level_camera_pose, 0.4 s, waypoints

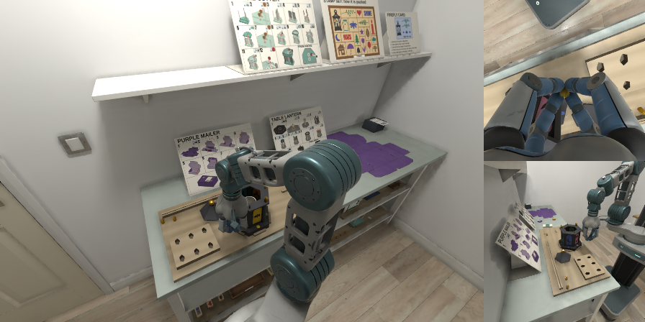R -33 615 452, -1 100 0, -78 0 63, 9, tips 0 -14 157, 14 0 157, 0 14 157, -14 0 157. Base. Camera 752, 0 58 81, 100 0 0
R492654363499600500422500563009t500500500i500500500m500500500r500500500 B500500500

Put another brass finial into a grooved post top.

R503637374499600499422500563000t500508496i490500495m500488494r511500495
